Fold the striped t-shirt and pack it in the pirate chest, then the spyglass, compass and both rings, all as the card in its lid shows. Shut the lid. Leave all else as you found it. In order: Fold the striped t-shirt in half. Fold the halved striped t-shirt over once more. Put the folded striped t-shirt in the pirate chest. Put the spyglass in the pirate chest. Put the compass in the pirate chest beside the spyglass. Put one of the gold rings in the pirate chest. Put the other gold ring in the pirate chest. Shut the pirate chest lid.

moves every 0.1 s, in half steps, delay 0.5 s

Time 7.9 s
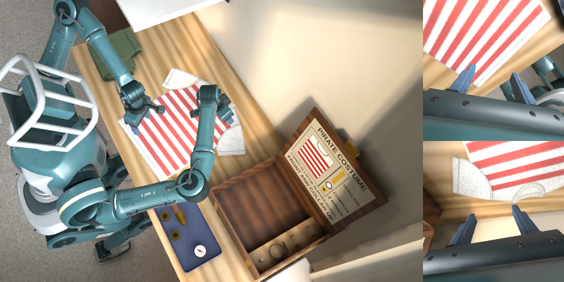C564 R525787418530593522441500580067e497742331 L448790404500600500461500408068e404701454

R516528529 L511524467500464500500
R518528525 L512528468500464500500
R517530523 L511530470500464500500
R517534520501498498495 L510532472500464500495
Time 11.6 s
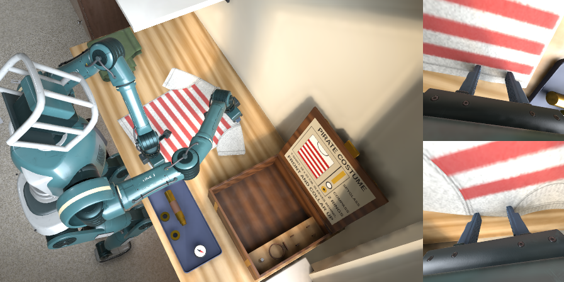C564 R537822437530593523440500580049e491762356 L459822379500600500559500420044e431715425

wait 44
R503502499498500499492 L500504500500500500492
hold
hold
R500504500
R500504500500500500497 L499504502500500500496
R500504500500500500497
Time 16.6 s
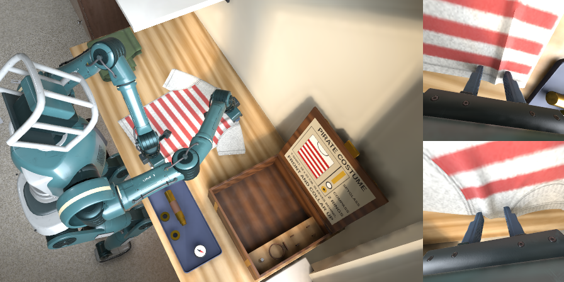C564 R537822437530593523440499580040e491762355 L459822379500600500559500420040e431716426

hold
R500502500500500500493 L500504500499500502494
hold
hold
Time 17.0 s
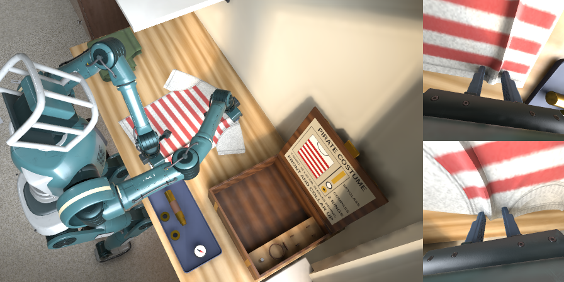C564 R537822437530593522440500580033e491762356 L459822379500600500559500420033e431715426

hold
R503504499500500500496 L498504499500500500496
hold
R500502500
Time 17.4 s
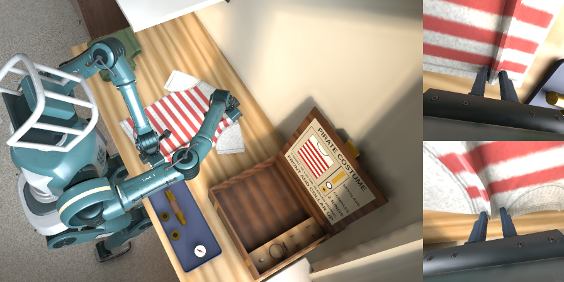C564 R537822437530593523440500580023e491762356 L459822379500600500559500420023e431716426

hold
hold
R500502500500500500494 L500504500500500500493
hold
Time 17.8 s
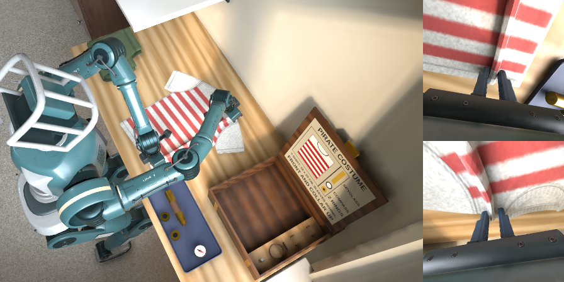C564 R537822437530593523440500580019e491762355 L459822379500600500560500420019e431716426

hold
hold
R502504501499500502496 L497504501500500500497
L497504501500500500497
R500502500
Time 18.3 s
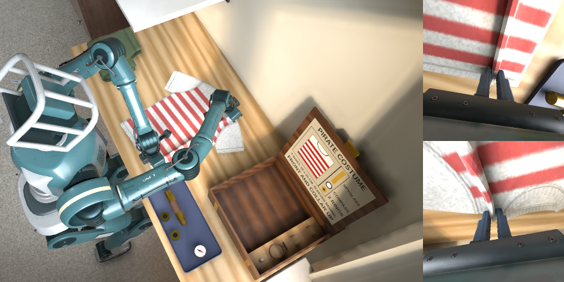C564 R537822437530593523440500580013e491762355 L459822379500600500560500420013e431716426

hold
hold
R500502500500500500497 L500504500502500501496
hold
R500502500500500500503 L499504502499500502503
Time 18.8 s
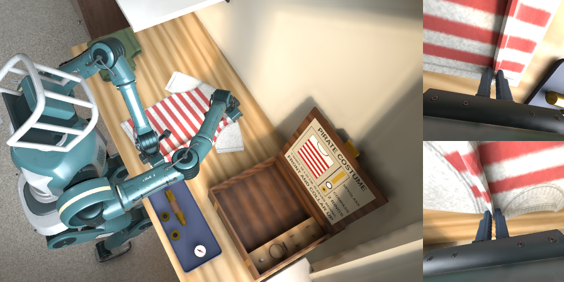C564 R537822437530593523440500580008e491762356 L459822379501600500560499420011e431715426

hold
R502502501500500500495 L497504501500500500495
hold
hold
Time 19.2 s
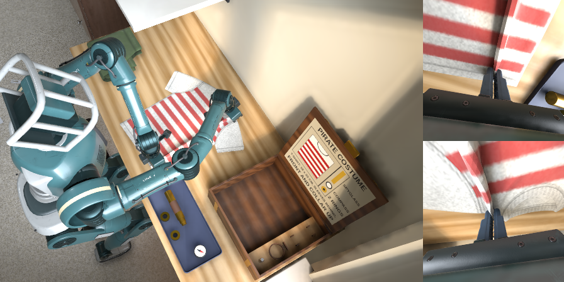C564 R537822437530593523440500580004e491762356 L459822379501600500560500420005e431715426

hold
hold
hold
hold
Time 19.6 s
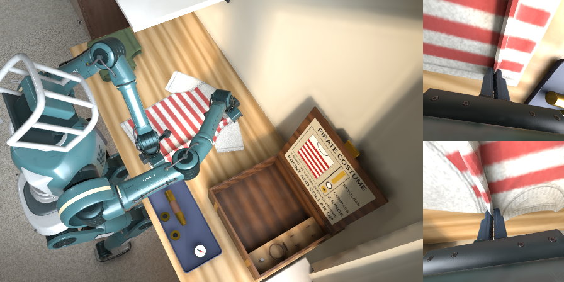C564 R537822437530593523440500580004e491762356 L459822379501600500560499420004e431715426

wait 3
R500492500 L499492502
R503478499500502500500 L496478503
R505460498500504500500 L495462504500504500500
R504448497500504500500 L494450508
R504444497500504500500 L495444509500504500500
R505444496500506500500 L494444511499506502500
R506444494500508500500 L492446511501508503500
R505444491500508500500 L490446511502508501500
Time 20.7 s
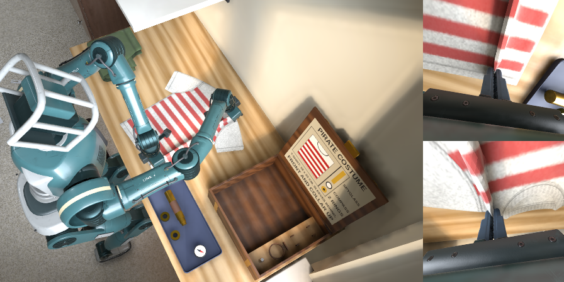C564 R538820437530593522441500580004e491761355 L459820379500600500560500420004e430714427

R503444490500508500500 L490446511500508500500
R504444488500508500500 L491446513500508500500
R505446487500510500500 L489446517500508500500
R504444484500510500500 L484448517500510500500
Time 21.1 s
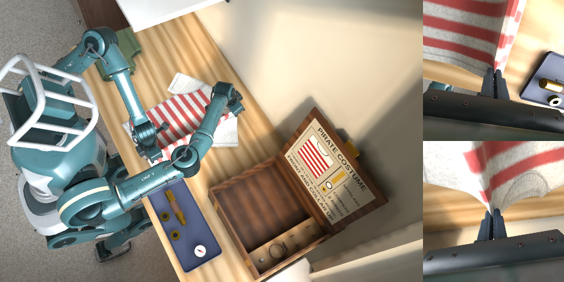C564 R538808436531593521443500582004e491755355 L458808381500600500556499417004e425709432

R502446483500512500500 L483450518500512500500
R503446481500514500500 L483452518501512503500
R502448479500514500500 L485452519501514503500
R502448474500514500500 L484452521500514500500
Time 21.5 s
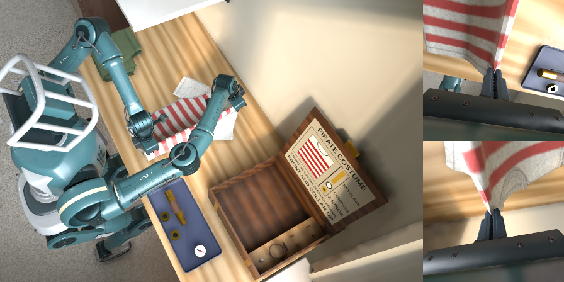C564 R539796434532593520448500586004e491749355 L456797383500600500551500414004e419705438

R503450472500516500500 L482454522500516500500
R501454473500514500500 L483458518500516500500
R500472482500510500500 L490476511
L497492505
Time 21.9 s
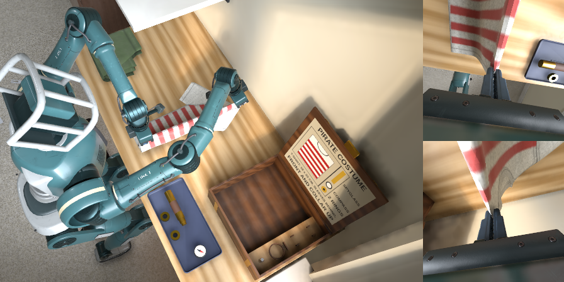C564 R540785431533593517456500590004e490743354 L452786387500600500544500410004e413702444

hold
hold
hold
hold
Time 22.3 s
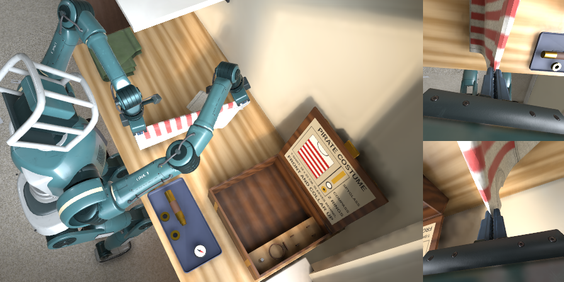C564 R541774425535593513466500594004e490738351 L449776392500600500534499406004e406701451

hold
hold
hold
hold
